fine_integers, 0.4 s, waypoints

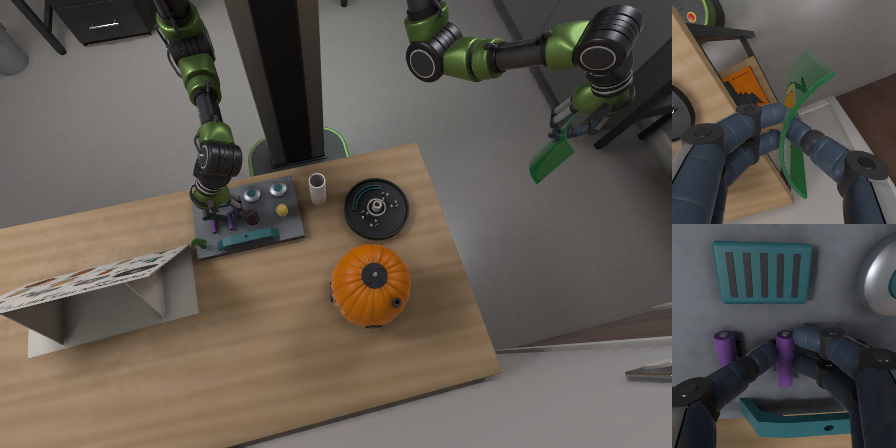R 410 -241 39, 10 9 -99, -13 99 7, 9, tips 0 -12 143, 12 15 146, -12 13 145. L 504 540 298, -2 -4 -100, 50 86 -5, 0, tips 0 7 145, 12 -7 146, -12 -7 146. Base. Camera 840 -45 959, -35 9 -93, 23 97 1
41004,-24139,3889,-1858,30239,1230,907,0,-1229,14312,1151,1518,14579,-1151,1259,14528,50376,54006,29821,-8141,-30229,769,0,0,749,14525,1151,-671,14602,-1151,-703,14596,0,0,0

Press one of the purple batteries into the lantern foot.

41559,-23435,7677,-1995,30172,1152,0,0,-697,14116,1152,718,14379,-1152,556,14344,50384,53959,29842,-8140,-30225,765,0,0,-77,14136,1152,74,14248,-1151,-66,14298,-10,-25,-3
